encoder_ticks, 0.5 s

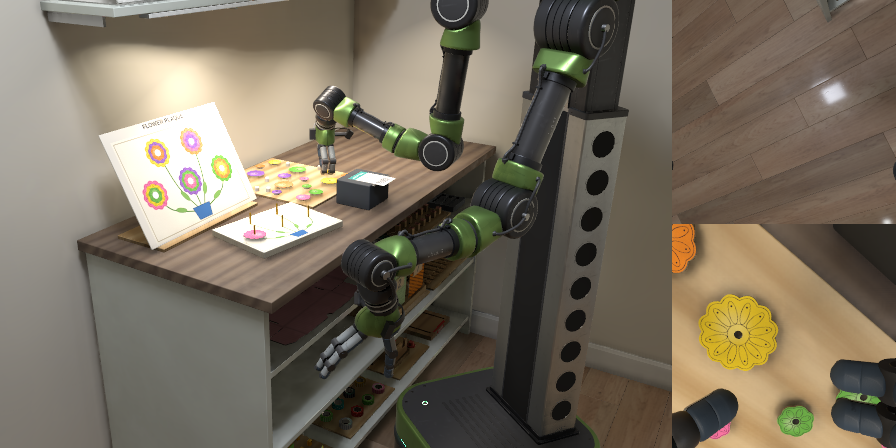R joints 47 -2 113 -30 -85 -133, 316 -548 858, 0 1 -100, 15 99 1, 48, tips 0 -33 129, 12 32 131, -12 32 131. L joints 16 18 73 2 -114 -15, 565 326 765, 32 -11 -94, -95 -7 -31, 126, tips 0 75 145, 12 -74 147, -12 -74 147. Torso joints 628. Base. Camera 1011 1373 1538, -33 -86 -39, -94 35 1
2580,2022,3339,1707,1084,539,48,0,-33,129,12,32,131,-12,32,131,2228,2258,2880,2069,749,1880,126,0,75,145,12,-74,147,-12,-74,147,628,0,0,2048

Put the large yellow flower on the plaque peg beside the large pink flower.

2648,2017,3294,1726,1158,512,48,0,-33,129,12,32,131,-12,32,131,2227,2258,2880,2069,749,1880,126,0,75,145,12,-74,147,-12,-74,147,628,0,0,2048
